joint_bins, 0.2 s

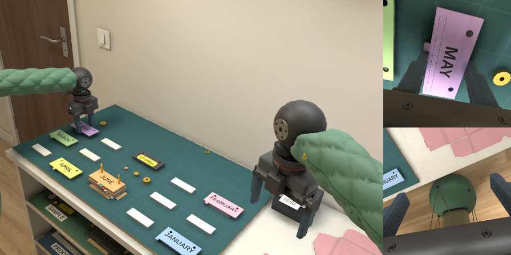R joints 107 39 -84 113 -71 100 -104, 651 -85 1090, 0 0 -100, 0 -100 0, 110. L joints -37 99 26 84 99 -80 -81, 656 834 836, 0 -1 -100, 98 20 -1, 49. Torso joints 524. Camera 144 -369 1606, 58 64 -51, 77 -64 6

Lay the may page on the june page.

128 128 128 128 128 128 128 255 140 126 129 132 125 115 131 102 128
